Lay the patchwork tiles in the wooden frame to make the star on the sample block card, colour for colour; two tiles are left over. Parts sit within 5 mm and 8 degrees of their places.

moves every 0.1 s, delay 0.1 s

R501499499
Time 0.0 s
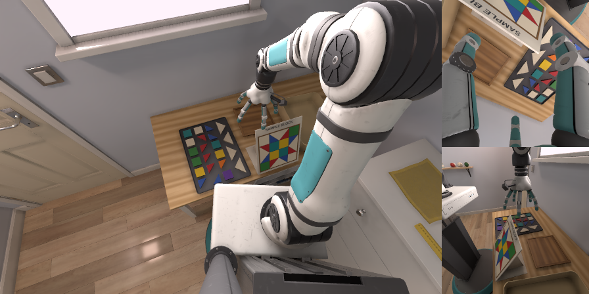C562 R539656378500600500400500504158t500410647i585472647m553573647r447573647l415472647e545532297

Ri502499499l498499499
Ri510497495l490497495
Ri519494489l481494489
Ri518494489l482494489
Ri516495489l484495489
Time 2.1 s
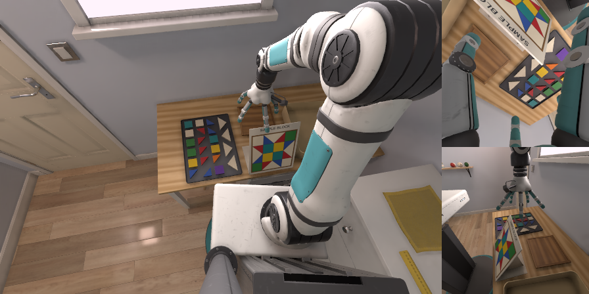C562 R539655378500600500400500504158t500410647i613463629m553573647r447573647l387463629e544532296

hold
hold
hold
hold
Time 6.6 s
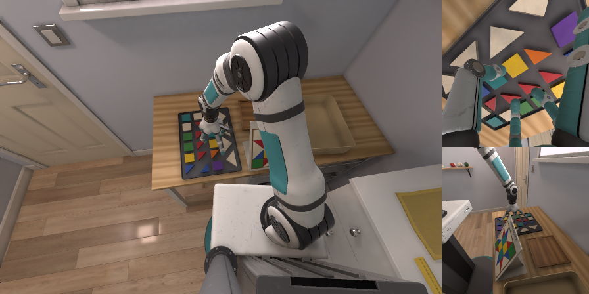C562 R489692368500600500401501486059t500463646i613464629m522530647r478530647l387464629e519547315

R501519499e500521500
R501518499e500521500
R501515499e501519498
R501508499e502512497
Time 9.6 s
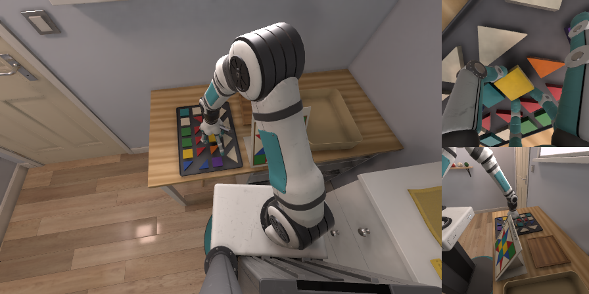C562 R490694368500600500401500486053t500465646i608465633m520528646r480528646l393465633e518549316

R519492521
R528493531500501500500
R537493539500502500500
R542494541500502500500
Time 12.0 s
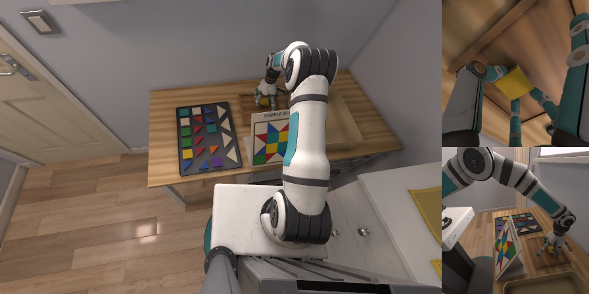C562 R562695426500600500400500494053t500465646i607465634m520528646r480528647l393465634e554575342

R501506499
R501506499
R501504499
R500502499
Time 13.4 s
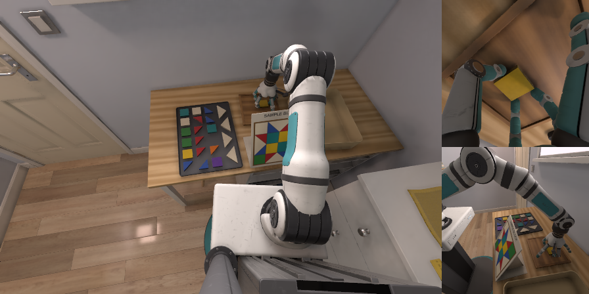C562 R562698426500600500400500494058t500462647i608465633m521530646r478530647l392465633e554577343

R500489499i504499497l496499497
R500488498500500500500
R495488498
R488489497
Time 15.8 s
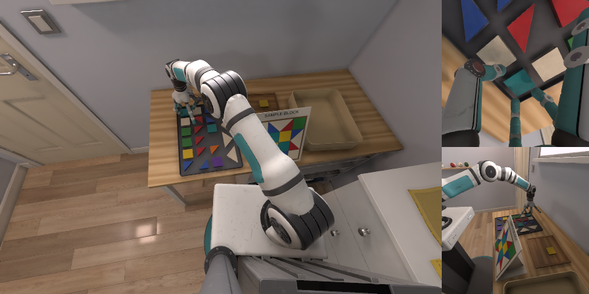C562 R451692412500600499401500485059t500462647i613464630m522530646r478530647l387464630e503586334

R493504497
hold
hold
hold
R502502500
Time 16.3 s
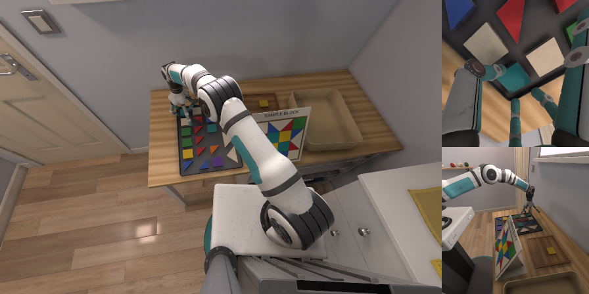C562 R447694411500600500401500485059t500462647i613464630m522530646r478530647l387464630e500589334

R502505500
R501507499
R501506499
R501505499
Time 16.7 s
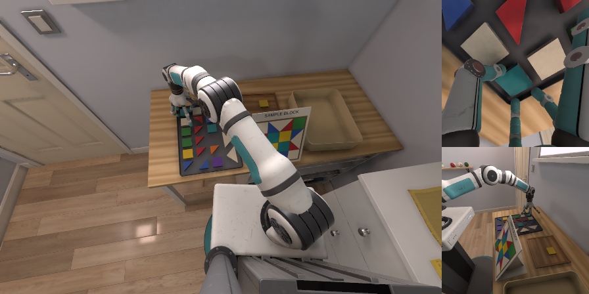C562 R448697411500600500401500485059t500462647i613464630m522530646r478530647l387464630e500591334

R501503499t500502500m499499500r501498500
R501501499t500505500m498496500r503496500
R501500499r503496500
Rt500505500m498496500r503496500
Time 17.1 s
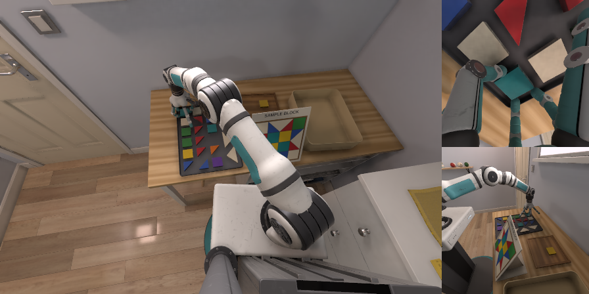C562 R448699411500600500401500485054t500465647i613464630m521529646r480528647l387464630e500592335

Rt500501500m499500500r501499500
Rt500502499i499500501m499499500r501498499l501500501
Ri498500502l502500502
hold
R501496499m500499499
R501493499
R501488499i499501501r500498499l501501501
R502486499501501500500
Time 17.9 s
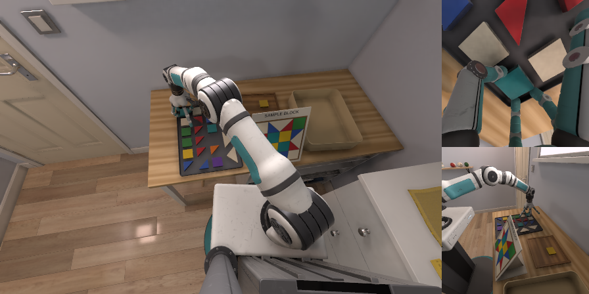C562 R448698411500600500401500485053t500465647i611464631m520528646r481528647l389464631e500592335

R506487500501503500500
R514490501500506500500i499500501l501500501
R528493503500512500500
R540493505500518500500
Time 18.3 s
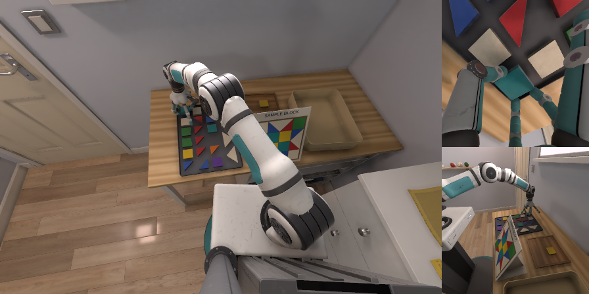C562 R451693412500600500401500490053t500465647i610465632m520528646r480528647l390465632e502587334

R551494507500523500500
R558495508500526500500
R561496508500527500500
R561496508500527500500
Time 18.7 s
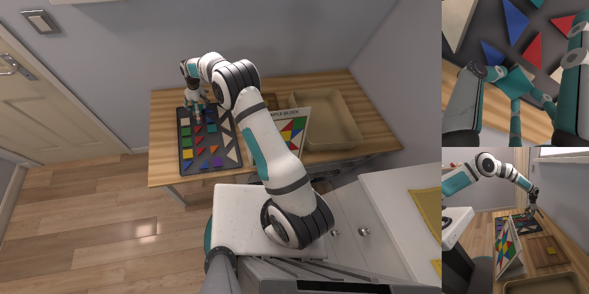C562 R471691415500600500402500522053t500465647i609464633m520528646r480528647l391464633e511577335

R560497508499527500500m501498500
R560497508499528500500
R561498508500528499500
R561499508500527499500
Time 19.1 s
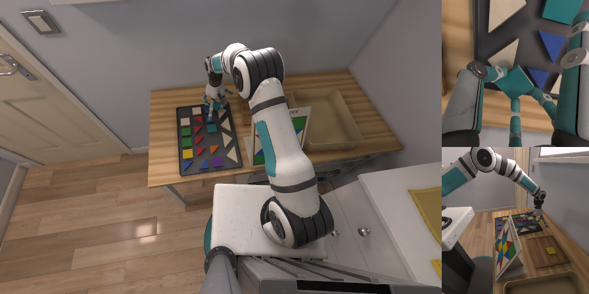C562 R496690419499600500419500559053t500465647i609464633m521528646r480528646l391464633e523572337

R561500508500527500500
R561500509500528500500
R560501508500527499500
R559502508500526499500
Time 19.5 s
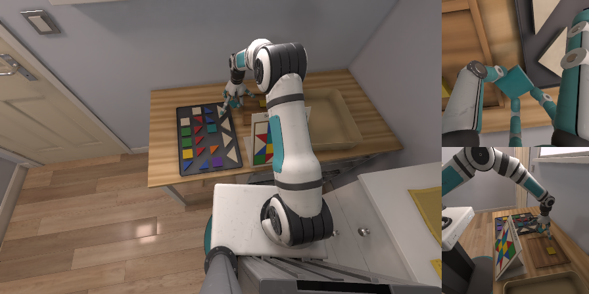C562 R522691423499600500450500587053t500465647i609464633m521528646r480528646l391464633e536570339

R554502507500524500500
R547503506500521500500
R532504504500515499500
R519505502501509499500
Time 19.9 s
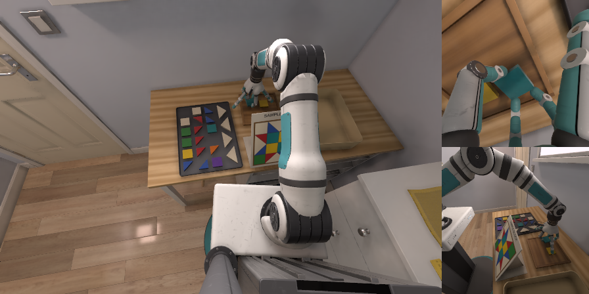C562 R545692426499600500484500599053t500465647i609464633m521528646r480528646l391464633e546572341

R509502501
R503500499
R500499499500500500500
hold
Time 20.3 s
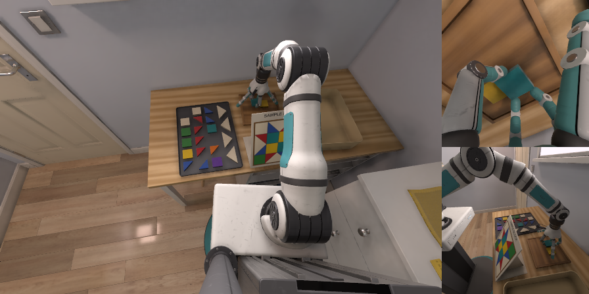C562 R550694427500600500492500600053t500465647i609464633m521528646r480528646l391464633e549573342

hold
R501500499
R501502499500501500500
R501505499
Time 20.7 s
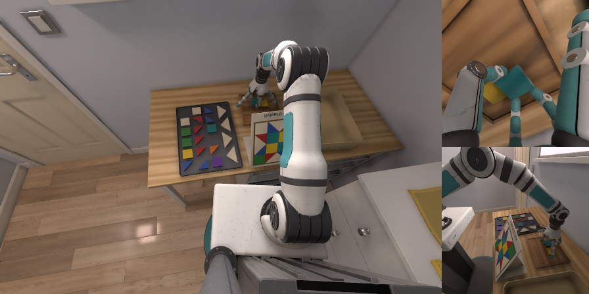C562 R550694427500600500492500600053t500465647i609464633m521528646r480528646l391464633e549574342

R500507499
R500506499
R501504499
hold
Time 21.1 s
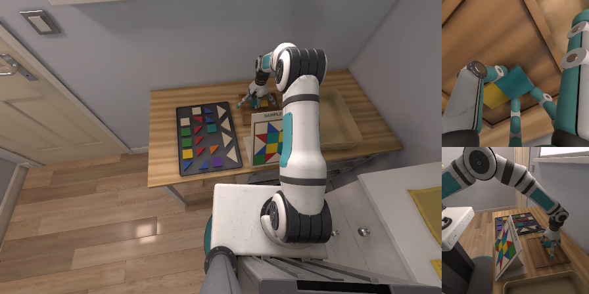C562 R550697427500600500493500600053t500465647i609464633m521528646r480528646l391464633e549575343

R502500499m500499500
R501500499t500501500m500499500r500499500
Rt500499500m500501500r500501500
Rm501501500r499501500
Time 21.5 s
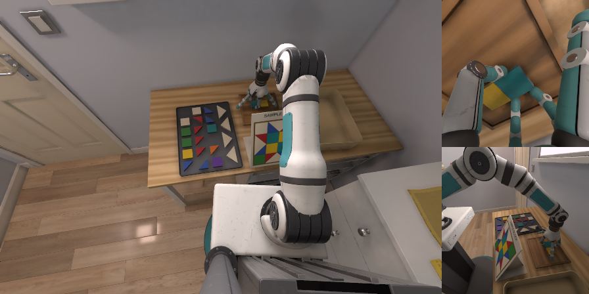C562 R550698427500600500493500600053t500465647i609464633m521528646r480528647l391464633e549576343

R501500499t500499500r499501500
Rt500499500m501501500r499501500
Rt500498500m501502500r499502500
R501498499i501500499m501501500r499502500l499500499
R500496499i502499498r499501500l498499498
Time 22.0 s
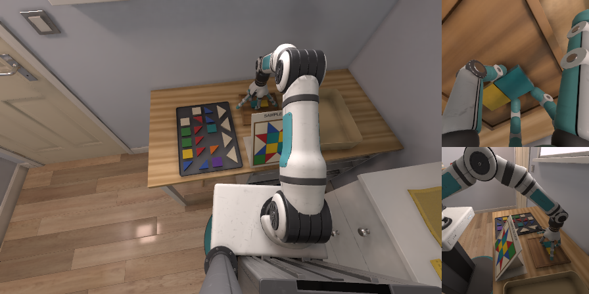C562 R550698427500600500493500600057t500463647i609464633m522529647r479529647l391464633e549576343

R500493499i503499497l497499497
R501489499r499500500
R500487499500501500500m500501500
R496486496500503500500i504499496l496499496
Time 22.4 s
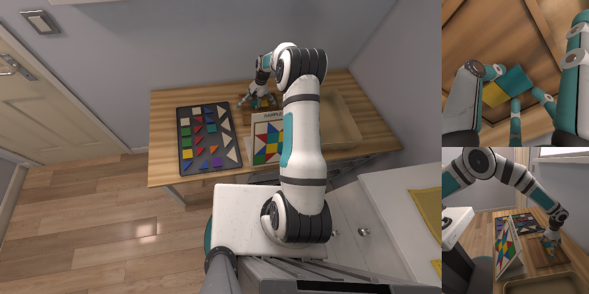C562 R550695427500600500493500600059t500462647i609464633m522530647r478530647l391464633e549574342

R490488491500507500500
R480489484500515500500
R469491477500522500500
R460493472500528500500
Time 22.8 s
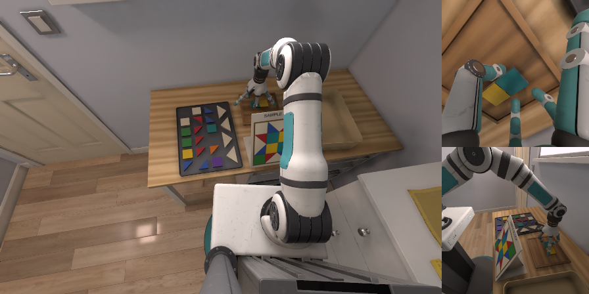C562 R547691424500600500501500600060t500462647i609464632m522531647r478530647l391464632e546569339

R455495468500531501500
R453496466500533501500
R453497465500534500500
R453499466500534500500
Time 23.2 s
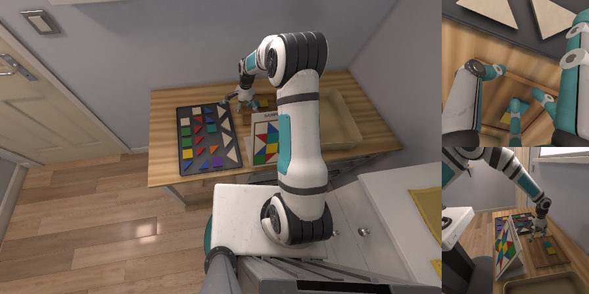C562 R527689410500600501548499588060t500462647i610465632m522531647r478530647l390465632e537560333

R453500466500533501500
R453502466500533501500
R454504466499533501500
R458505469499530501500
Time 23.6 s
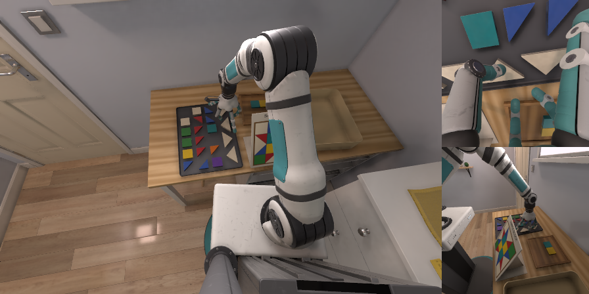C562 R506689396501600501584499554060t500462647i610465632m522531647r478530647l390465632e528555326

R464506474500526501500
R475508482500518500500
R486510488500510500500
R495506495500505501500
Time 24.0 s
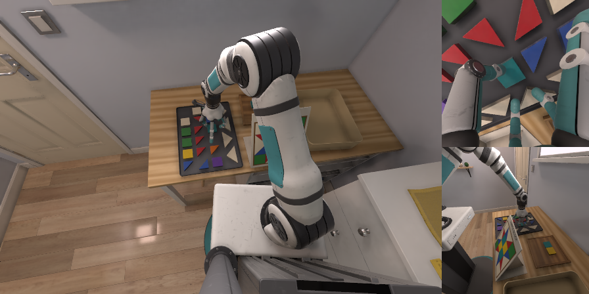C562 R490692386501600500598499519060t500462647i610465632m522531647r478530647l390465632e520554323

hold
hold
hold
R501502499
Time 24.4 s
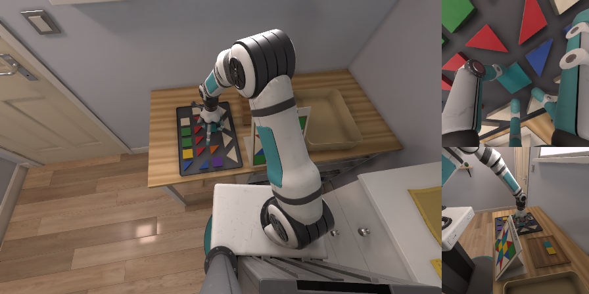C562 R489694384500600500599500515060t500462647i610465632m522531647r478530647l390465632e519555323

R501506499
R501508499
R501507499
R501505499
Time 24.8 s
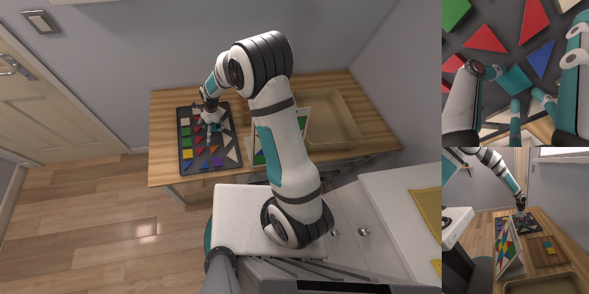C562 R489697384500600500599500515060t500462647i610465632m522531647r478530647l390465632e518556324

R501503499t500503500m499499500r501499500
R501502499t500506500m497496500r503496500
hold
Rt500506500m497496500r503496500
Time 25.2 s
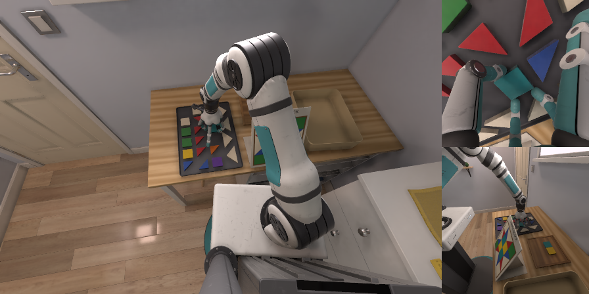C562 R489699384500600500599500515056t500465647i610465632m522530647r479529647l390465632e518558325

Rt500503499i503499497m499499499r501499499l497499497
Ri502499498r501498499l498499498
Ri501500499l499500499
Rm500498499
R501496499i501500499m500498500l499500499
R501493499
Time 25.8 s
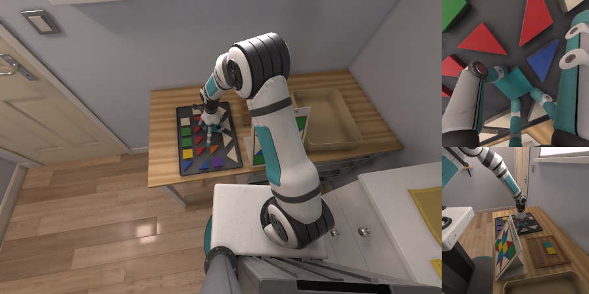C562 R489699384500600500599500515053t500466647i608465633m520529646r480528647l392465633e518558325

R500489499
R501487500
R506487502
R514489504
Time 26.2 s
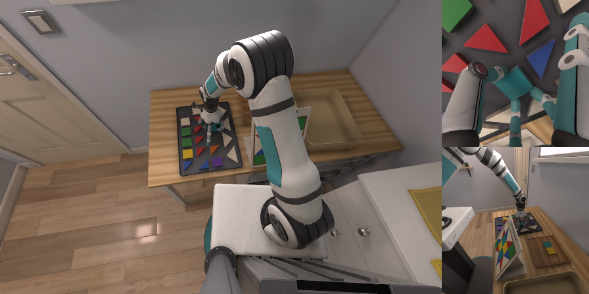C562 R489695384500600500599500515053t500466647i607465634m521529647r480528647l393465634e519556323

R527491510
R540493515500501500500
R551495519500502500500
R557496521500502500500
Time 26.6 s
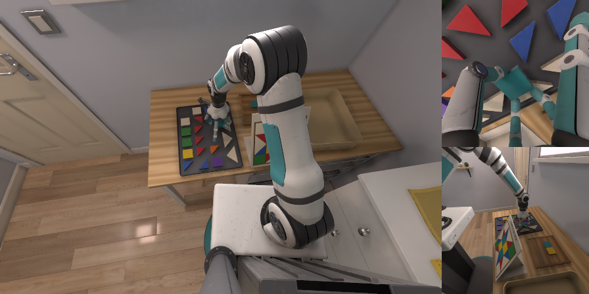C562 R500691389500600500599500514053t500466647i607465634m521529647r480528647l393465634e525553324

R559496522500502500500
R559497523500502499500
R559498523500502499500
R560499523
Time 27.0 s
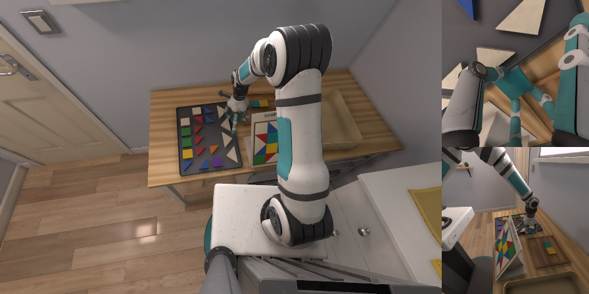C562 R524690398500600500599501511053t500466647i607465634m521529647r480528647l393465634e536554328

R560501522501502500500
R558502522
R553502520500502499500
R545503517
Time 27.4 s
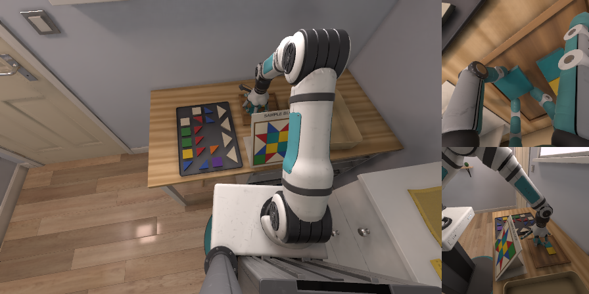C562 R549691408499600500600501509053t500466647i607465634m521529647r480528647l393465634e548559333

R531505511
R519506506
R509503502501501500500i502499498r500497500l498499498
R502501500
